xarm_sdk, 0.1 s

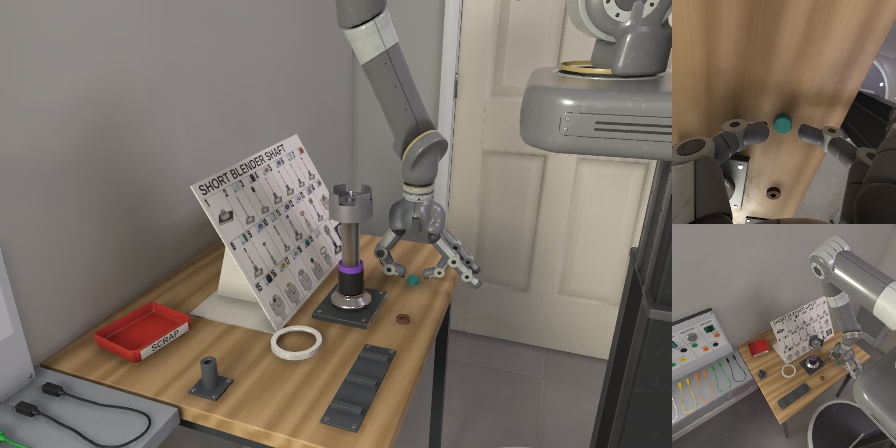R 348 -107 798, 0 0 -100, -99 -17 0, 32, tips 0 -29 158, 30 124 157, 0 27 160, -30 123 159. Base. Camera 142 885 1326, 33 -86 -38, -94 -35 -1
arm.set_servo_cartesian([348.2, -106.8, 798.4, 180.0, 0.0, -80.3])
arm.set_gripper_position(181)
arm.move_thumb(0.0, -29.2, 158.0)
arm.move_index(30.3, 124.3, 157.2)
arm.move_middle(0.0, 26.6, 160.0)
arm.move_ring(-30.3, 122.8, 158.8)
base.move(0.0, 0.0, 0.0)

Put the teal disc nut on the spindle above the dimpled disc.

arm.set_servo_cartesian([347.1, -107.1, 793.6, 180.3, 0.0, -79.9])
arm.set_gripper_position(182)
arm.move_thumb(0.0, -28.6, 158.1)
arm.move_index(30.3, 123.9, 157.8)
arm.move_middle(0.0, 26.7, 159.9)
arm.move_ring(-30.3, 125.3, 156.3)
base.move(0.2, 0.0, 0.0)
